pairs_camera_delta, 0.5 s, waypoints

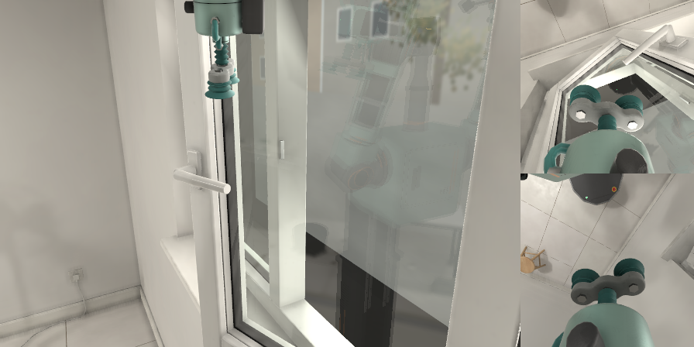R -249 10 37, 3 96 29, 30 -29 91, 40. L -43 -100 435, 0 86 52, 6 -52 85, 40. Camera 1651, -2 -96 -29

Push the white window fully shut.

R: position x=+0 y=+0 z=+1 | L: position x=-67 y=+22 z=+112 rotation rx=+10.8 ry=-18.3 rz=-28.3
